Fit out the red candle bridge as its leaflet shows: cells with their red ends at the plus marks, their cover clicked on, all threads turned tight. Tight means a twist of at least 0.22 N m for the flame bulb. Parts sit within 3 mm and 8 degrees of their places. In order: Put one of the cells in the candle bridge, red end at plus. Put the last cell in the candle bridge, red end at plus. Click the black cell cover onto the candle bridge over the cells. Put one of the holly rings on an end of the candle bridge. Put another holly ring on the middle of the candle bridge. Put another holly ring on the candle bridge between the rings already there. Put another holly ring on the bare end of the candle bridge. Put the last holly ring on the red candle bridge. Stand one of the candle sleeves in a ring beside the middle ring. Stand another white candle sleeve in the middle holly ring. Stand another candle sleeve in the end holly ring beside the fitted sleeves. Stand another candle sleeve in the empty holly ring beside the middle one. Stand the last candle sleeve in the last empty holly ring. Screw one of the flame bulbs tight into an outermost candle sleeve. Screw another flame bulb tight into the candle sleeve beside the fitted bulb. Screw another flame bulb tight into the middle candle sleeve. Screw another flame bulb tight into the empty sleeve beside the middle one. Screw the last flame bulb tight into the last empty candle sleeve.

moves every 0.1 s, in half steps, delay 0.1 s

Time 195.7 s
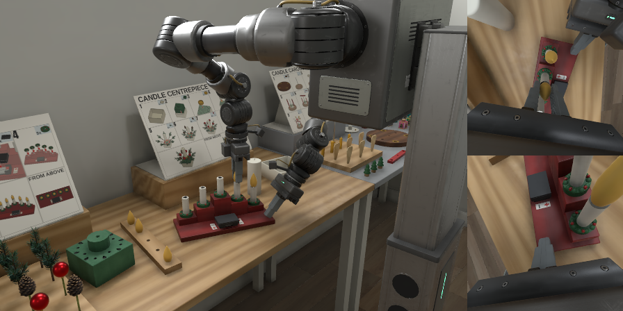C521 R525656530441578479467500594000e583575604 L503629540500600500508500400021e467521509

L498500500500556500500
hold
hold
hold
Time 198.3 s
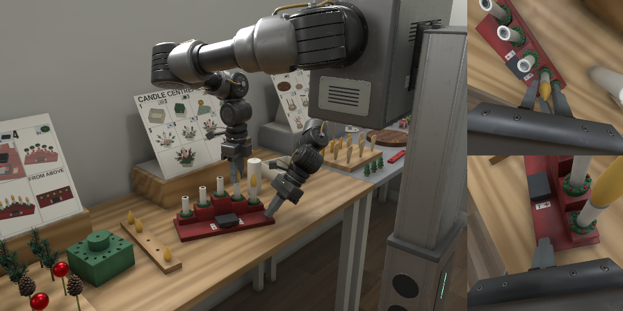C521 R525656530441578479467500594000e583575604 L503629540500600500539500592029e464535501

L500502500500372500500e501494504
L500502500500370500500e501494504
L500500500500370500500e500500500
L500500500500370500500e500500500
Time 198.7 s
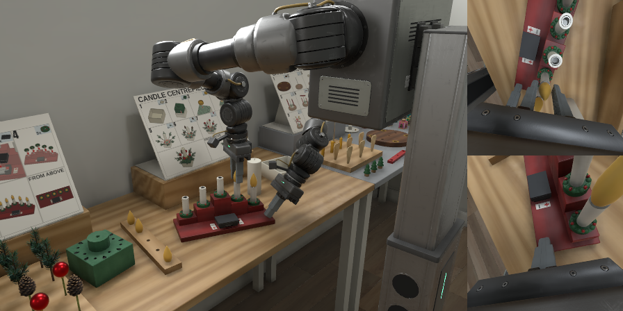C521 R525656530441578479467500594000e583575604 L503629540500600500452500588029e464534502

L498500500500370500500
L498500500500370500500e500496502
L500500500500396498471e499488504
L498500502500446500500
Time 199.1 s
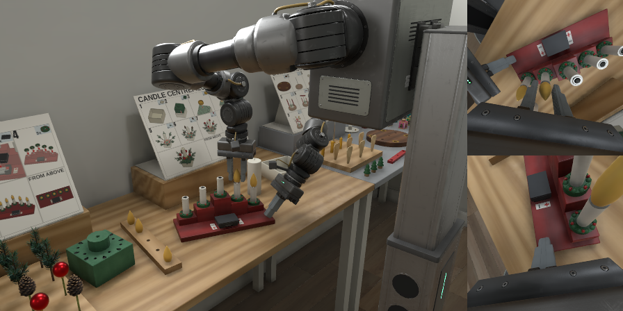C521 R525656530441578479467500594000e583575604 L503630540500600500400500507029e464534502

L500500500500484500500
hold
hold
hold
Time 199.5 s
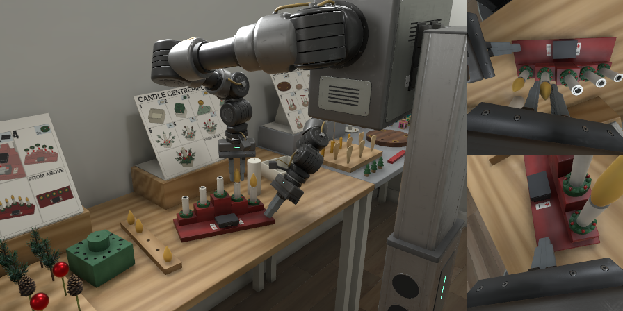C521 R525656530441578479467500594000e583575604 L503629540500600500400500493021e464533502

L498500500500526500500
L498500500500574500500
L498500500500612500500
L498500500500628500500e504476513
